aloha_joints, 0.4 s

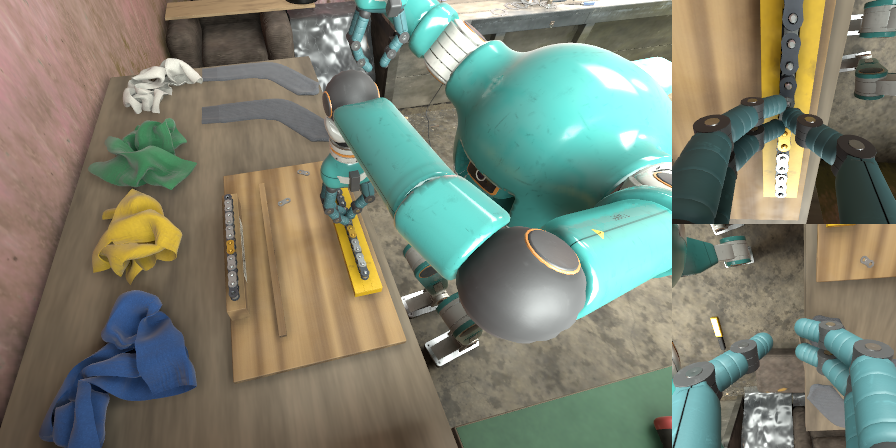R joints 154 94 -65 130 141 -110 91, 289 -232 229, 0 0 -100, 99 -17 0, 18, tips 0 -18 145, 12 17 146, -12 17 147. L joints 137 41 -80 104 -72 88 -97, 427 -32 61, -1 0 -100, -99 15 1, 0, tips 0 7 146, 12 -6 147, -12 -6 147. Torso joints 293. Base. Camera 601 334 550, -23 -57 -79, -93 38 1
[2.396, 0.723, -1.392, 1.809, -1.260, 1.533, -1.691, 0.00, 0.000, 0.007, 0.146, 0.012, -0.006, 0.147, -0.012, -0.006, 0.147, 2.686, 1.641, -1.129, 2.262, 2.468, -1.916, 1.582, 0.14, 0.000, -0.018, 0.145, 0.012, 0.017, 0.146, -0.012, 0.017, 0.147, 0.293, 0.000, 0.000, 0.000]

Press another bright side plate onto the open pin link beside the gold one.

[2.374, 0.718, -1.403, 1.816, -1.284, 1.516, -1.687, 0.00, 0.000, 0.002, 0.143, 0.012, -0.002, 0.145, -0.012, -0.001, 0.145, 2.683, 1.641, -1.130, 2.259, 2.465, -1.917, 1.578, 0.14, 0.000, -0.018, 0.145, 0.012, 0.017, 0.146, -0.012, 0.017, 0.147, 0.293, 0.000, 0.000, 0.000]
